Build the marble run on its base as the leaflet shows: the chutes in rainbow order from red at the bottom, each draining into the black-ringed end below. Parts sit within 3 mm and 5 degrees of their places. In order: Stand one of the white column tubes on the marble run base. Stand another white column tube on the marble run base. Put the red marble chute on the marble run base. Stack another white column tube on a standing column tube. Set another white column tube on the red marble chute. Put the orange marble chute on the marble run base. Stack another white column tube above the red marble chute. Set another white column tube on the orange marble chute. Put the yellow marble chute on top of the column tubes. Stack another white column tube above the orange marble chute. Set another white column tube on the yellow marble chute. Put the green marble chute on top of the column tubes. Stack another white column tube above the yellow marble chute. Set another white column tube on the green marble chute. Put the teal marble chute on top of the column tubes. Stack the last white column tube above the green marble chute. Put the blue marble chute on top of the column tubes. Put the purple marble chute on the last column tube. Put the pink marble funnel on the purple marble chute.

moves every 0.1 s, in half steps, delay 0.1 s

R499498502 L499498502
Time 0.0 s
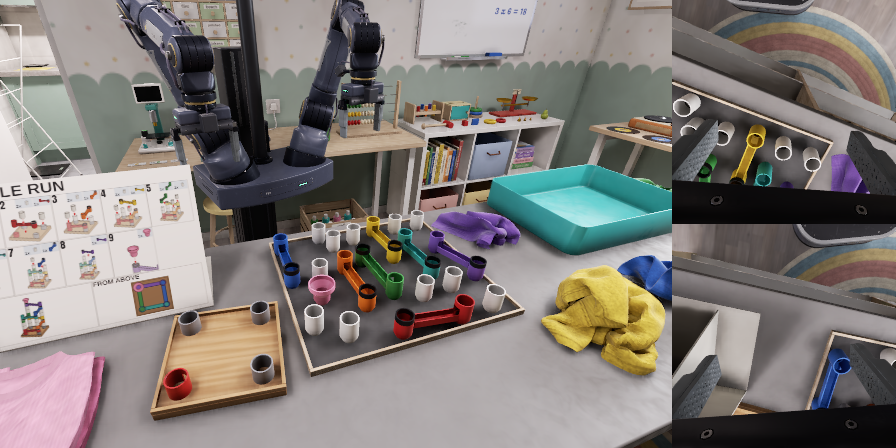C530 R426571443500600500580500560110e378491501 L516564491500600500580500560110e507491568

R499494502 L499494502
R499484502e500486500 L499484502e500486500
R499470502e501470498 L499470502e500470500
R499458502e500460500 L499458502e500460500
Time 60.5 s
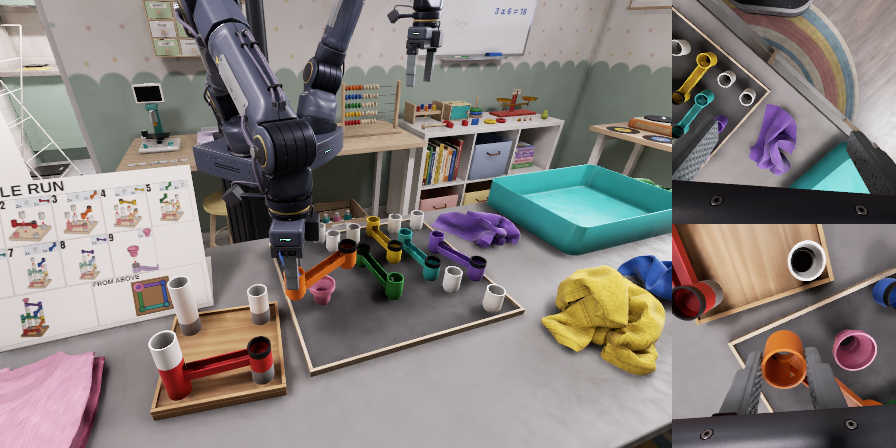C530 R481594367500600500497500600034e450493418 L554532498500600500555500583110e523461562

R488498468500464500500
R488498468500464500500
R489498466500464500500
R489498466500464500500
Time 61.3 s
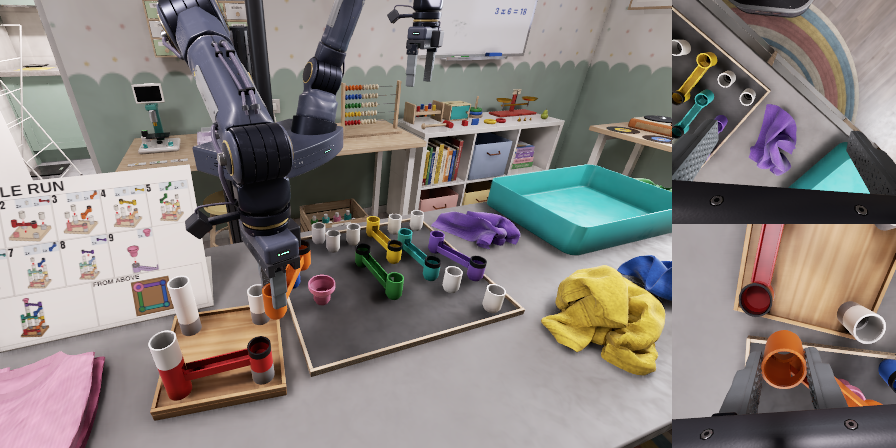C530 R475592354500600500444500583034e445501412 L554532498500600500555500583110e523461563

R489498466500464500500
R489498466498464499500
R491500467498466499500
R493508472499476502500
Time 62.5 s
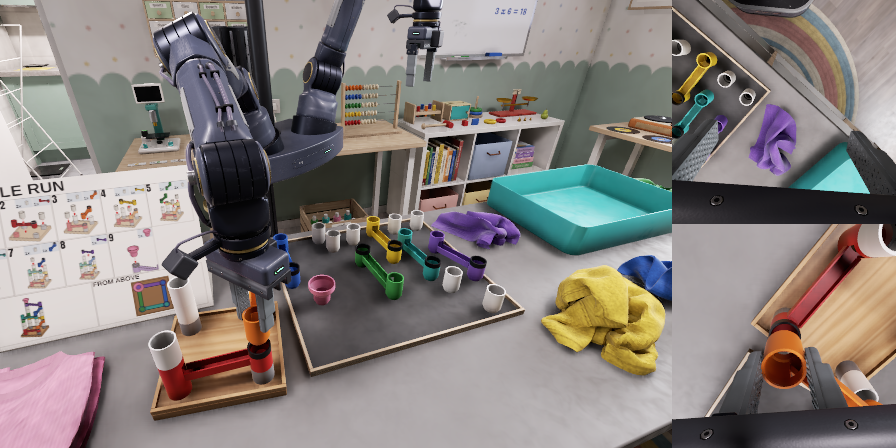C530 R470595344500600500415500553034e444511408 L554532498500600500555500583110e523461563

R504522495
R503518497
R503516497502500501500
R504510495
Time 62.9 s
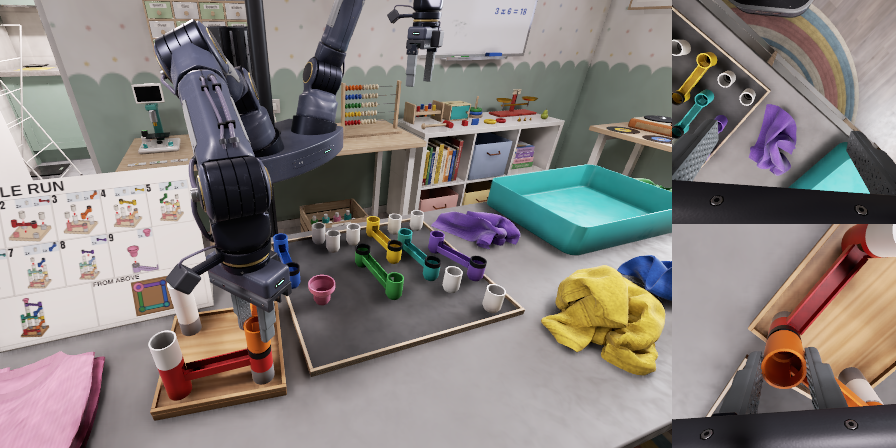C530 R470600344500600500415500553034e444513407 L554532498500600500555500583110e523461563

hold
hold
R504504495500500500514
hold
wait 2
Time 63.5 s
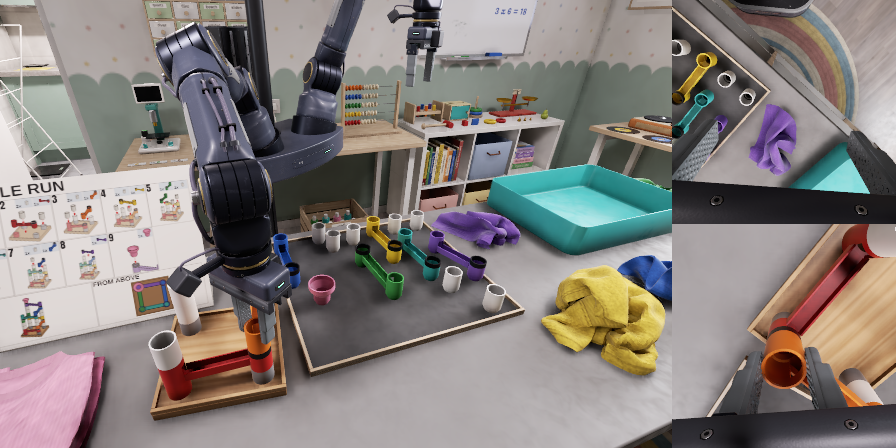C530 R470600344500600500415500553038e444514407 L554532498500600500555500583110e523461562

hold
hold
R501498496
R501478496
R504456499499502502503
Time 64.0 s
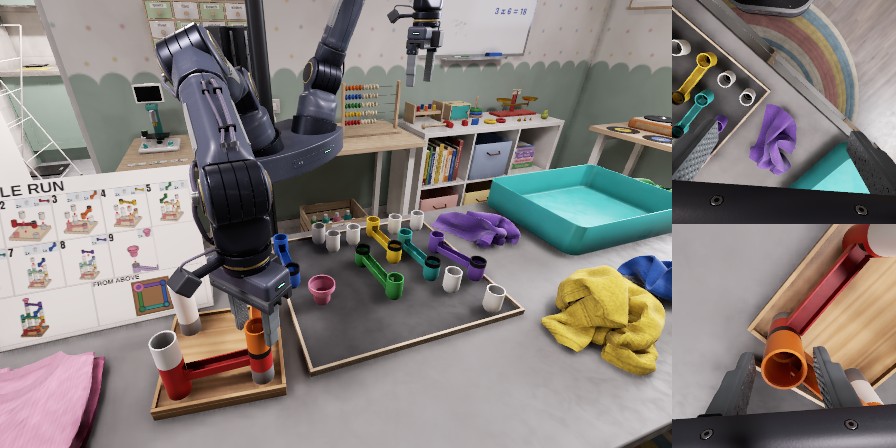C530 R470600344500600500415500553048e444514407 L554532498500600500555500583110e523461563

R514448526499508502500
R522456557500516500500
R528476582500524500500
R532498594502530501500
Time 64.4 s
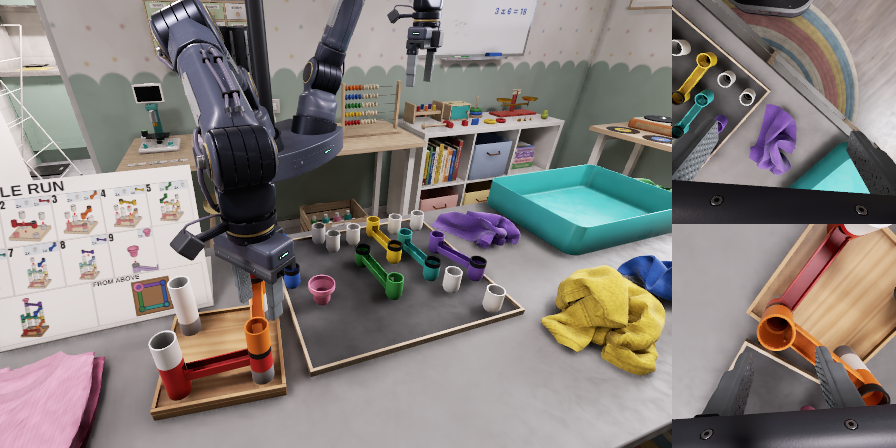C530 R472590350500600500419500558051e443502411 L554532498500600500555500583110e523461563

R531514596502532501500
R531522596502532501500
R531524598502532501500
R532524594502532501500
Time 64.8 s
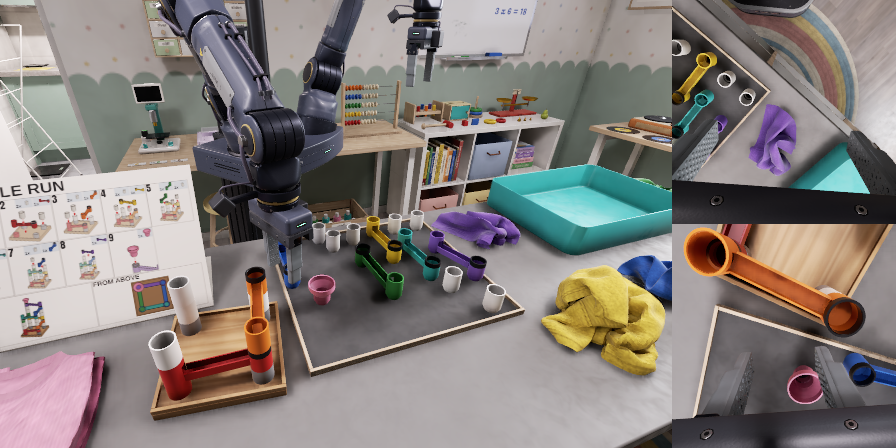C530 R478591372499600500434500576051e444489419 L554532498500600500555500583110e523461562

R533524597501532498500
R532524594500532500500
R531524596502532501500
R532526594502530501500
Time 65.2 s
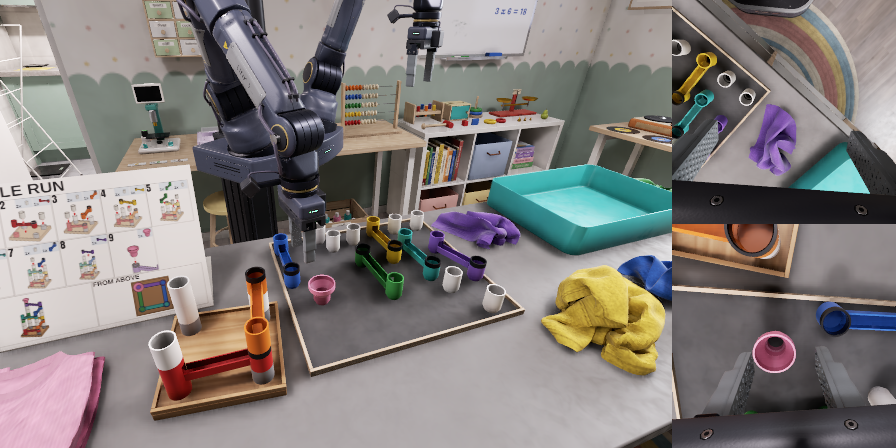C530 R485597396500600500457500590051e451481426 L554532498500600500555500583110e523461562

R530526594500532500500
R532524594500532500500
R532524594502532501500
R532524594502532501500
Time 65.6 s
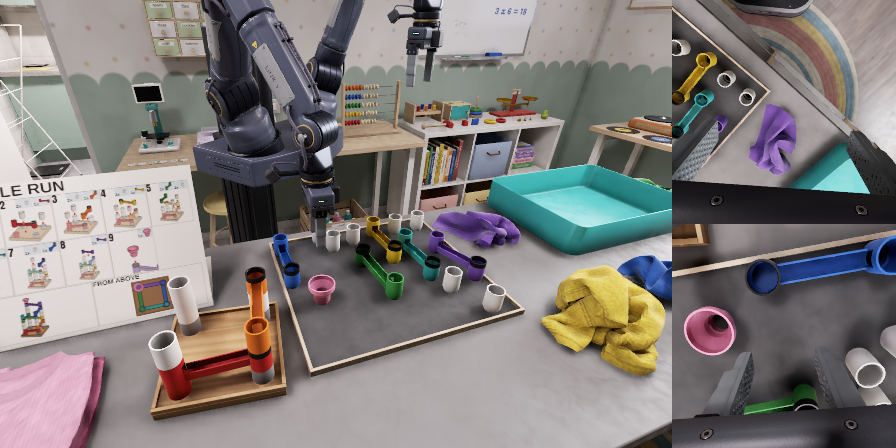C530 R490601415500600500477500597051e458479431 L554532498500600500555500583110e523461562

R532524590500530500500
R528526587500530500500
R520532562500522500500
R513534530500510500500
